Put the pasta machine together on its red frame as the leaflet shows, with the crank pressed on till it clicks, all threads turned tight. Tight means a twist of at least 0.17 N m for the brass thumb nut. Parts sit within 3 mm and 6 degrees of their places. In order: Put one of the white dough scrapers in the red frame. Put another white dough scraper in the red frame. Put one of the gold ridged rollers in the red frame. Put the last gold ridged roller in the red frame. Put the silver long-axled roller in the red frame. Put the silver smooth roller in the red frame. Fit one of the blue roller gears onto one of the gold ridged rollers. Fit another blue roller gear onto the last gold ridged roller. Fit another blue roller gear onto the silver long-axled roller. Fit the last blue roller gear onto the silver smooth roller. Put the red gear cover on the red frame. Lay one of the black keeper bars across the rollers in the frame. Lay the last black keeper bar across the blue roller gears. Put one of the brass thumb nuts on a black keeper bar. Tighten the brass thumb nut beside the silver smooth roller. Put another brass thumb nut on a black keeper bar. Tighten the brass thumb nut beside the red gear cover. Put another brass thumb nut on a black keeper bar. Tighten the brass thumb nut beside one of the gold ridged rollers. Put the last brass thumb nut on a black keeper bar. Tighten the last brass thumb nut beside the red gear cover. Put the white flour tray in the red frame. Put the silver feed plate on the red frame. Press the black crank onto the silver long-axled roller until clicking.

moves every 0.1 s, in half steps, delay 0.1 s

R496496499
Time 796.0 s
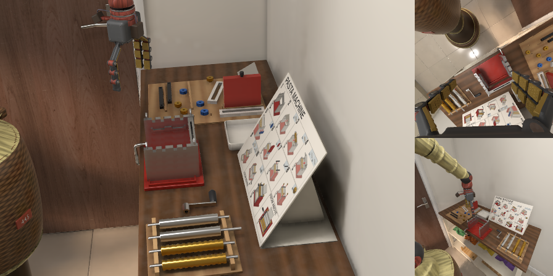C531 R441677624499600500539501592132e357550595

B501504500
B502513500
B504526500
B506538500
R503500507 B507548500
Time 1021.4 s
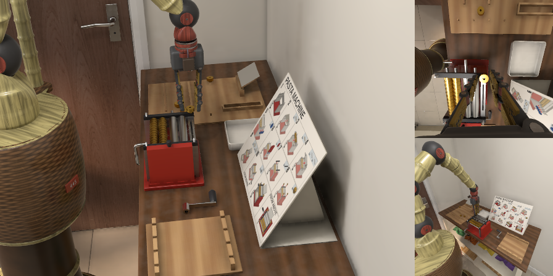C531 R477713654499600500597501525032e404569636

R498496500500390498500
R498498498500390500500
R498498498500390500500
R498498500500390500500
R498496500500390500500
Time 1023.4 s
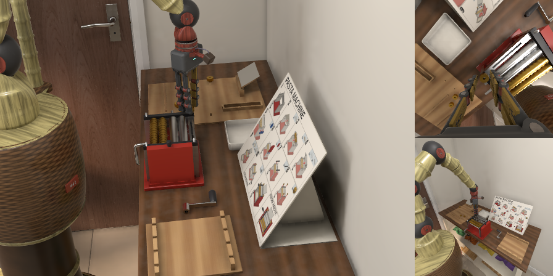C531 R478713654499600500452499412032e405569637

hold
hold
hold
R497496497500500500480
hold
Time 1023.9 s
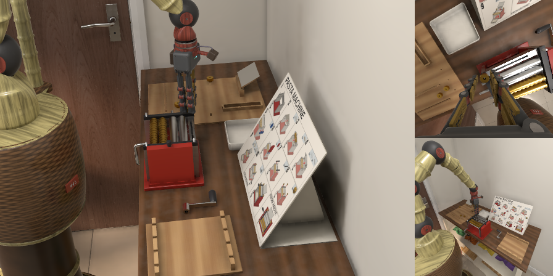C531 R478713654499600500469500405032e405569637

hold
Re500518500
Re500518500
hold
R498496502
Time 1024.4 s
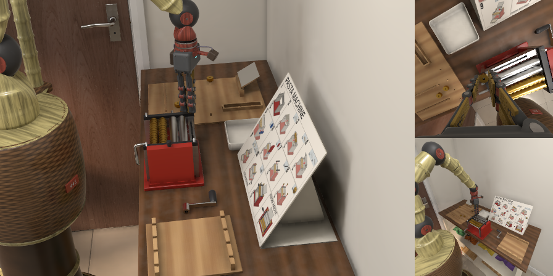C531 R478713654499600500470499405023e404570636

hold
hold
hold
R498496502502522500500
R498496502500562500500
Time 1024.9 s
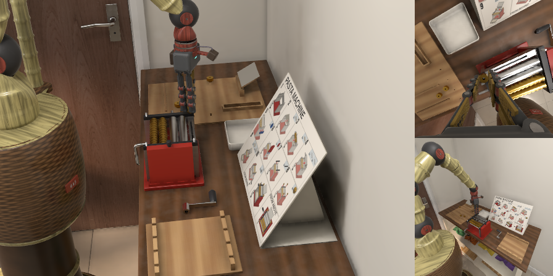C531 R478713654499600500469499405022e404570636

R498496502500594500500
R498496502500606500500
R498496500500608500500
R498496500500606500500
R498496500500606500500
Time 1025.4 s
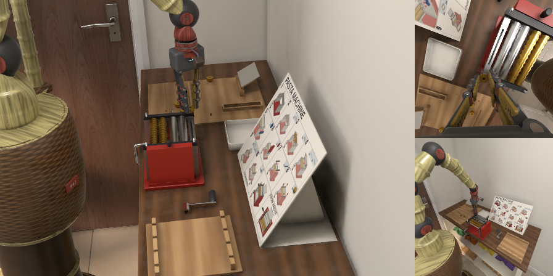C531 R477713654499600500409499460022e404570636

R498496500500606500500
R498496500500608500500
R498496500500608500500
R498496500500606500500
R498496500500606500500
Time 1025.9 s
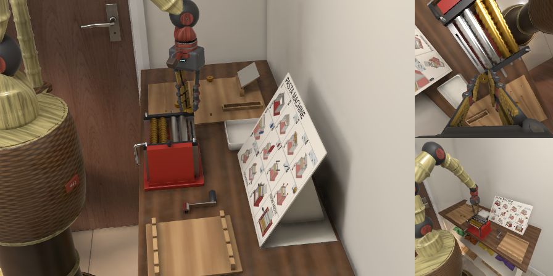C531 R477713654499600500414499551022e404570636

R498496500500606500500
R498496500500604500500
R498496500500604500500
R498496500498606500500
R498496500498606500500
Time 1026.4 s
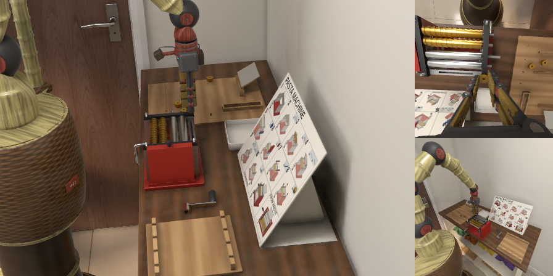C531 R477713654499600500490500600022e404570636

R496496499498606500500
R496496499500606500500
R496496499500606500500
R496496499500584500500
R496496499500544500500
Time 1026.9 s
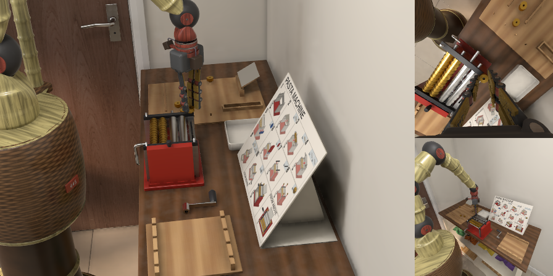C531 R477713654499600500574501568023e404569636

hold
R496496499500502498500
Re500512502
hold
hold
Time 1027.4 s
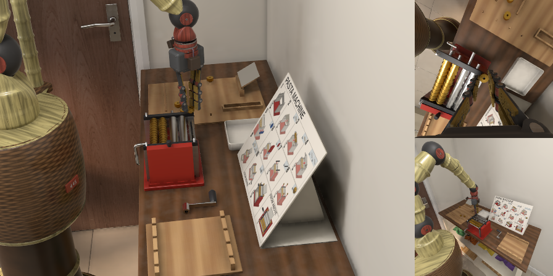C531 R477713653499600500581501559022e404570636

hold
R496496501500544500500
R496496501500580500500
R498496502500566500500
hold
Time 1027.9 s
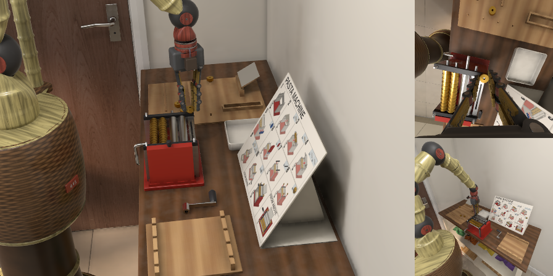C531 R477713654499600500596501529022e404570636

hold
hold
R498496500500536500500
R498496500500568500500
R496496499500584498500
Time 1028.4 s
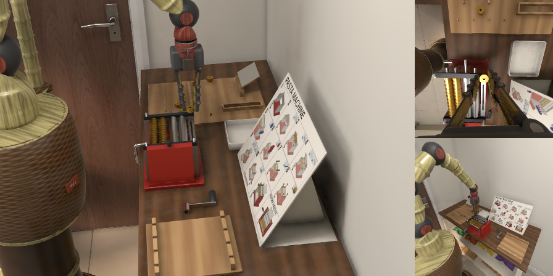C531 R477713654499600500600502508022e404570636

R497498497500578498500
R497498497500552500500
R498496502500520500500
R498496502500504500500
hold
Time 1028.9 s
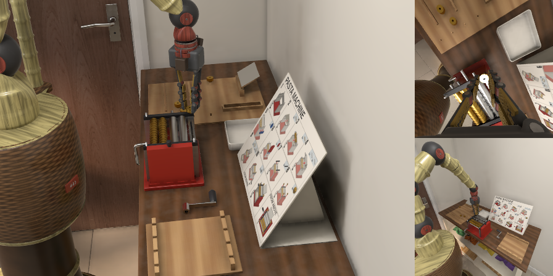C531 R477713654499600500593501464022e404570636

R498496500500500500518
hold
hold
hold
hold
hold
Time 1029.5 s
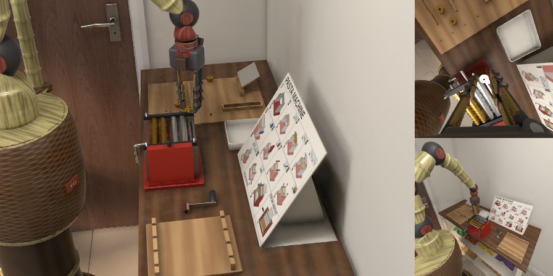C531 R477713654499600500593501464036e404570636

R496492499
R496470499
R496448501500496498500
R494444507500484498500
R492458517500470500500
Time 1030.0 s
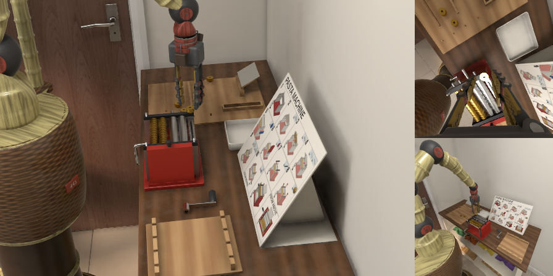C531 R477708654499600500594501465040e401567636

R491482529500462502500
R491502539500460502500
R488516546502460502500
R487516548502462500500
R485518548502462498500
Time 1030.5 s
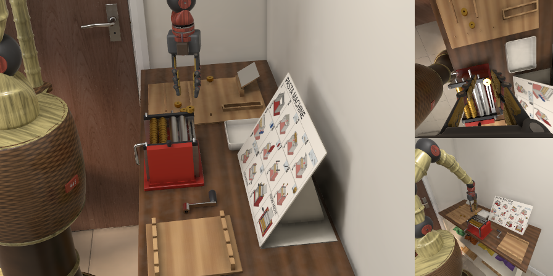C531 R476705662499600500600501496040e399566639

R485518548500460498500
R485520550500460500500
R486520552502462500500
R486520552502462500500
R487520550502460500500
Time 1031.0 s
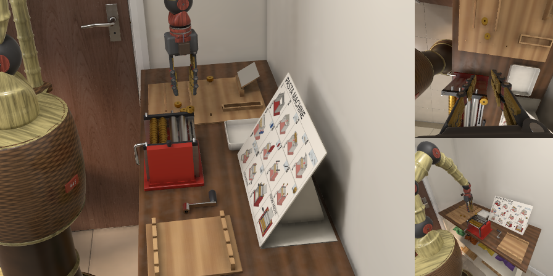C531 R472710675499600499595501531040e401569645

R485520550502460498500
R485520550502462498500
R485520550502462500500
R487520550502460500500
R487520550502460500500
